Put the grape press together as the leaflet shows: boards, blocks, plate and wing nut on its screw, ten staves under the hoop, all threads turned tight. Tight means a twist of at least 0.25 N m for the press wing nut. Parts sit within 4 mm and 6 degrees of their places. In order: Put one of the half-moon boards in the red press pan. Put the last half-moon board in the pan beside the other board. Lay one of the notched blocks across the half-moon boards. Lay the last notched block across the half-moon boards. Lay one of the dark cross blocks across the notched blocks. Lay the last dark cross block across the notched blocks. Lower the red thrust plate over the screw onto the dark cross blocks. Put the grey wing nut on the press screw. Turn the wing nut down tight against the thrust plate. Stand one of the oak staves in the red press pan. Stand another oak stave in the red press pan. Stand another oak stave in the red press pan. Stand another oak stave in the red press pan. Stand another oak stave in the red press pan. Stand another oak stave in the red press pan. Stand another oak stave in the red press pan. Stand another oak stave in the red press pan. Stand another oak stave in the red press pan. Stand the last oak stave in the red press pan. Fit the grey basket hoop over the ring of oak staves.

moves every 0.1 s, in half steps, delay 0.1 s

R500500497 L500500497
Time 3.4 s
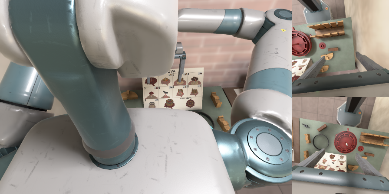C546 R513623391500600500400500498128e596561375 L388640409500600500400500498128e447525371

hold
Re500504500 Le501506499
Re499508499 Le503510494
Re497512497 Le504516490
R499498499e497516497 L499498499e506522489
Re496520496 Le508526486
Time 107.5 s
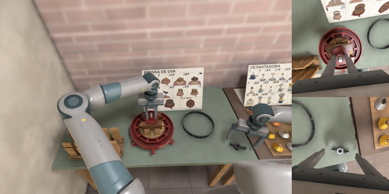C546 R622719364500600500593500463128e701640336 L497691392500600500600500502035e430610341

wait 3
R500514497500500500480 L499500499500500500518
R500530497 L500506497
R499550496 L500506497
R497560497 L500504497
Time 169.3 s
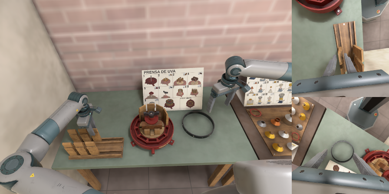C546 R587674393500600500407500463108e667609364 L413703379500600500501500400018e393630297

L501500499
hold
L501488499
L501472499
L506442497500502500500
L513410498500506500500e504464501
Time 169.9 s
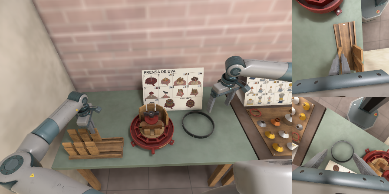C546 R587674393500600500407500463108e667609364 L412702379500600500501500400009e393630297

L537388497500528500500e509454508
L566378495500556500500
L595388492500582500500
L610404490500600500500
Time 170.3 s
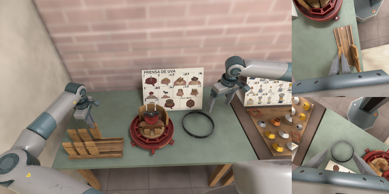C546 R587674393500600500407500463108e667610364 L419684379500600501483501401009e394622298

L620420491500610500500
L624430498497614500500e533460555
L625434510497614500500e542458566
L625434521499614499500e552458579
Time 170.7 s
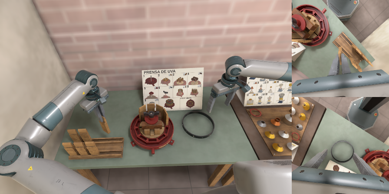C546 R587674393500600500407500463108e667610364 L435672378500600501436500423009e397618303

L622436535499614499500e559460583
L617436547500616500500
L615438562500612500500
L616440573500604500500
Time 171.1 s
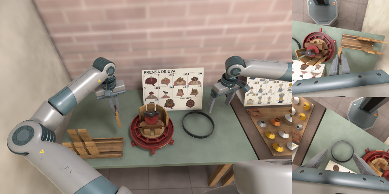C546 R587674393500600500407500463108e667609364 L455661383500600500403500477009e406611316

L607464574501580499500
L591496564501552499500
L561548543503526500500e543518550
L533596521e512538525
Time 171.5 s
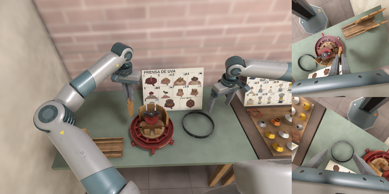C546 R588675393500600500407500463108e667609364 L472654395500600499403500525009e420607331

L511626506
L503636500
L500616497
L500590497
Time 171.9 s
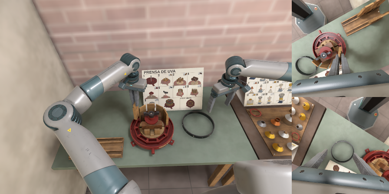C546 R587674393500600500407500463108e667609364 L476671398500600500405500530009e421615335

L500556497
L500528497500500500500
hold
hold
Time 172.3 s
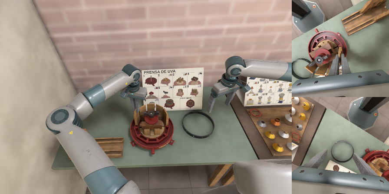C546 R587674393500600500407500463108e667609364 L476683398500600500405500530009e419621335

hold
L501500499
L501502499
L500504500
L500510500
L500512500
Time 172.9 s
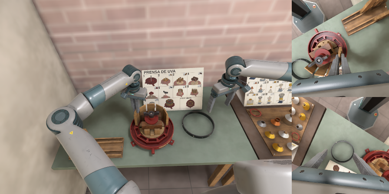C546 R587674393500600500407500463108e667609364 L476683398500600500405500530009e419621335

L500514497
L500514497
L500516497
L500516497
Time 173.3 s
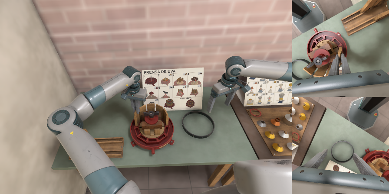C546 R587675393500600500407500463108e667609364 L476685398500600500405500530009e419622335

L500516497
L500516497
L501516499
L501516499
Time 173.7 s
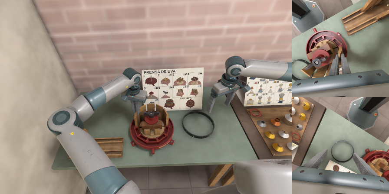C546 R587674393500600500407500463108e667609364 L476688398500600500405500530009e419624335

L501516499
L500516497
L500516497
L500514497
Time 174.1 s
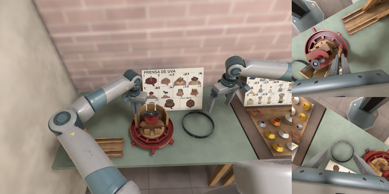C546 R587674393500600500407500463108e667609364 L476690398500600500405500530009e419625336

L500510500
hold
L500508500
L500500497
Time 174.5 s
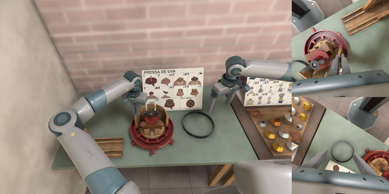C546 R587674393500600500407500463108e667609364 L476691398500600500405500530009e419626336

hold
hold
hold
hold
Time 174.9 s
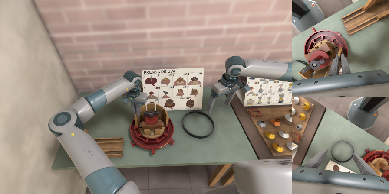C546 R587675393500600500407500463108e667609364 L476691398500600500405500530009e419626335

hold
L500502500500500500523
hold
hold
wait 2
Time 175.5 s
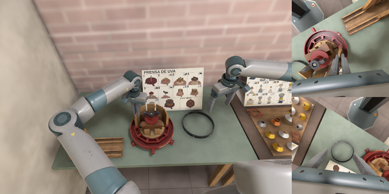C546 R587674393500600500407500463108e667609364 L476691398500600500405500530009e419626336

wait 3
L500498497
hold
L500490497
L501476499
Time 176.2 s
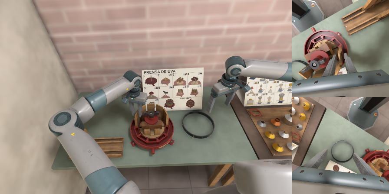C546 R587674393500600500407500463108e667609364 L476691398500600500405500530032e419625335

L499456496
L494434494
L471430481500492500500
L434444458500472500500
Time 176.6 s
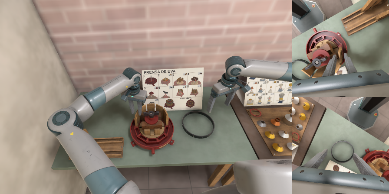C546 R587675393500600500407500463108e667609364 L475684398500600500405500530032e418622334

L402468438500444500500
L383492425500416500500e418496401
L380506422499394499500
L382516424499382499500
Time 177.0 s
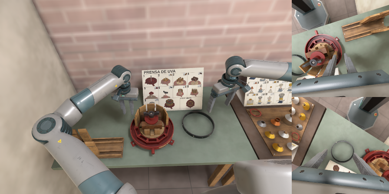C546 R587674393500600500407500463108e667609364 L463679390500600501400500506032e410620324

L384522427499378499500
L384526427499378501500
L384526427499378501500e445518393
L386528425499376501500e451520393
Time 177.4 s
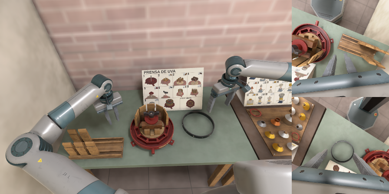C546 R587674393500600500407500463108e667610364 L442682377500600500423500436032e396624303

L383532425500378500500e455524389
L379542421500384500500e460530389
L386558428500404500500
L409576442500436500500
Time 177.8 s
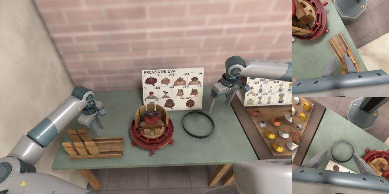C546 R587674393500600500407500463108e667609364 L425686367500600500472500404032e391627289

L439584460500466500500
L469578478499486501500
L487560487
L497536494
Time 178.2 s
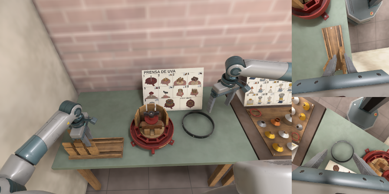C546 R587674393500600500407500463108e667609364 L413700359500600500501500400032e388633278

hold
hold
hold
hold
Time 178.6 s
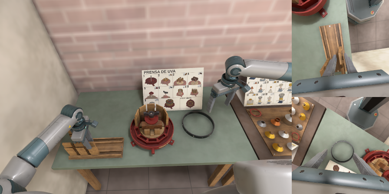C546 R587674393500600500407500463108e667609364 L412703358500600500501500400032e388633277

L501500499500500500468
hold
hold
hold
